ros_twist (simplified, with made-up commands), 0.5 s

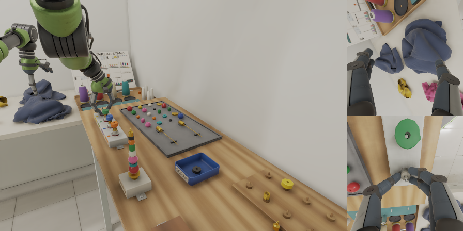R 524 108 52, -7 5 -100, -84 54 9, 15, tips 0 -17 145, 12 15 146, -12 14 146. L 520 467 148, 49 27 -83, -80 -25 -55, 126, tips 0 75 145, 12 -74 147, -12 -74 147. Base. Camera -157 -542 419, 84 37 -40, 41 -91 1

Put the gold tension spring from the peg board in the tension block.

right_twist: {linear: {x: -0.009, y: -0.029, z: 0.100}, angular: {x: 0.00, y: 0.00, z: -0.03}}
right_gripper: {position: 0.022}
right_thumb: {thumb_x: 0.000, thumb_y: -0.003, thumb_z: 0.000}
right_index: {index_x: 0.000, index_y: 0.005, index_z: 0.002}
right_middle: {middle_x: 0.000, middle_y: 0.005, middle_z: 0.001}
left_twist: {linear: {x: 0.000, y: 0.000, z: 0.000}, angular: {x: 0.00, y: 0.00, z: 0.00}}
left_gripper: {position: 0.126}
left_thumb: {thumb_x: 0.000, thumb_y: 0.000, thumb_z: 0.000}
left_index: {index_x: 0.000, index_y: 0.000, index_z: 0.000}
left_middle: {middle_x: 0.000, middle_y: 0.000, middle_z: 0.000}
cmd_vel: {linear: {x: 0.000, y: 0.000}, angular: {z: 0.000}}
